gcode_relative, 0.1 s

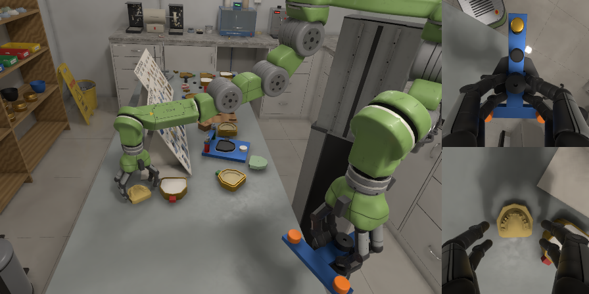R 594 -452 47, -1 0 -100, -98 21 1, 87, tips 18 -51 147, 18 52 147, -18 52 147, -18 -51 147. L 609 183 282, 0 0 -100, 35 94 0, 25, tips 18 21 146, 18 -21 145, -18 -21 145, -18 21 145. Base. Camera 1030 216 710, -67 -51 -54, -63 78 5

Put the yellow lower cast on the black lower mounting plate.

T1 G91 G1 X0.4 Y-0.1 Z-6.6 A0.0 B0.0 C0.0 S83.6
T2 G91 G1 X0.0 Y0.0 Z0.0 A0.0 B0.0 C0.0 S10.8
